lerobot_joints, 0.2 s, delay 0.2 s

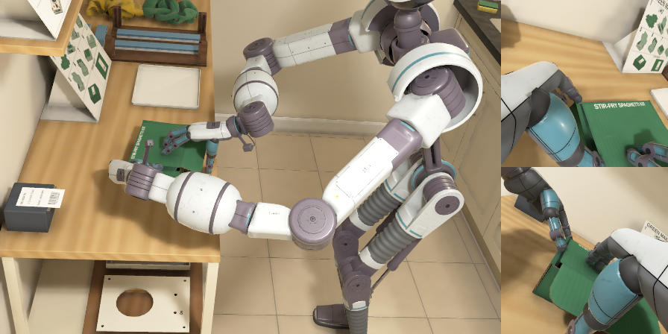R joints 78 24 -82 115 0 -97 86, 683 56 75, 38 -5 -92, 92 -12 38, 119, tips 21 -14 152, 30 129 153, 6 130 155. L joints 71 35 -50 70 103 -58 21, 826 105 74, -37 -78 -51, -93 27 25, 68, tips 21 3 153, 21 -118 154, 9 -54 93. Torso joints 496. Base. Camera 722 1582 1246, -12 -78 -61, -99 7 11
{"right_j1.pos": 77.7, "right_j2.pos": 24.5, "right_j3.pos": -81.6, "right_j4.pos": 114.9, "right_j5.pos": 0.4, "right_j6.pos": -96.9, "right_j7.pos": 86.2, "right_grip.pos": 100, "right_thumb_x.pos": 21.3, "right_thumb_y.pos": -13.8, "right_thumb_z.pos": 151.8, "right_index_x.pos": 29.7, "right_index_y.pos": 129.3, "right_index_z.pos": 153.3, "right_middle_x.pos": 5.5, "right_middle_y.pos": 129.6, "right_middle_z.pos": 154.7, "left_j1.pos": 71.4, "left_j2.pos": 35.5, "left_j3.pos": -49.8, "left_j4.pos": 70.4, "left_j5.pos": 103.2, "left_j6.pos": -57.7, "left_j7.pos": 20.6, "left_grip.pos": 57, "left_thumb_x.pos": 21.5, "left_thumb_y.pos": 2.5, "left_thumb_z.pos": 153.0, "left_index_x.pos": 21.5, "left_index_y.pos": -118.2, "left_index_z.pos": 154.3, "left_middle_x.pos": 8.9, "left_middle_y.pos": -54.4, "left_middle_z.pos": 92.7, "t1.pos": 496.1, "forward.pos": 0.0, "left.pos": 0.0, "turn_left.pos": 0.0}

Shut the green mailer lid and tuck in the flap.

{"right_j1.pos": 79.8, "right_j2.pos": 24.3, "right_j3.pos": -80.9, "right_j4.pos": 112.6, "right_j5.pos": 1.0, "right_j6.pos": -95.0, "right_j7.pos": 85.1, "right_grip.pos": 95, "right_thumb_x.pos": 21.3, "right_thumb_y.pos": -13.9, "right_thumb_z.pos": 152.1, "right_index_x.pos": 29.7, "right_index_y.pos": 129.4, "right_index_z.pos": 153.3, "right_middle_x.pos": 5.5, "right_middle_y.pos": 130.4, "right_middle_z.pos": 154.8, "left_j1.pos": 70.8, "left_j2.pos": 35.3, "left_j3.pos": -49.4, "left_j4.pos": 70.0, "left_j5.pos": 103.3, "left_j6.pos": -57.2, "left_j7.pos": 18.8, "left_grip.pos": 44, "left_thumb_x.pos": 8.6, "left_thumb_y.pos": -3.3, "left_thumb_z.pos": 152.2, "left_index_x.pos": 21.5, "left_index_y.pos": -118.2, "left_index_z.pos": 154.3, "left_middle_x.pos": 8.9, "left_middle_y.pos": -54.6, "left_middle_z.pos": 92.2, "t1.pos": 495.5, "forward.pos": 0.0, "left.pos": 0.0, "turn_left.pos": 0.0}
